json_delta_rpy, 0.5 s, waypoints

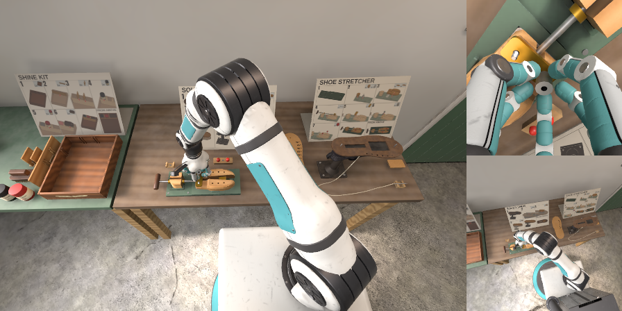R 473 319 67, 0 0 -100, 99 -17 0, 25, tips 0 -21 147, 20 -6 147, 12 17 147, -12 16 146, -20 -6 146. Base. Camera 12 187 917, 54 -2 -84, -3 -100 0

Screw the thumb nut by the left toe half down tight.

{"arm": {"position": {"x": -0.1, "y": -0.2, "z": -0.1}, "rotation": {"roll": 0.0, "pitch": 0.1, "yaw": 61.5}, "grip": 0.15, "thumb": {"thumb_x": 0.0, "thumb_y": -0.2, "thumb_z": -0.7}, "index": {"index_x": -0.8, "index_y": 0.1, "index_z": 0.0}, "middle": {"middle_x": 0.0, "middle_y": -1.0, "middle_z": 0.0}, "ring": {"ring_x": 0.1, "ring_y": -0.1, "ring_z": 0.0}, "little": {"little_x": -0.2, "little_y": 0.0, "little_z": 0.0}}}
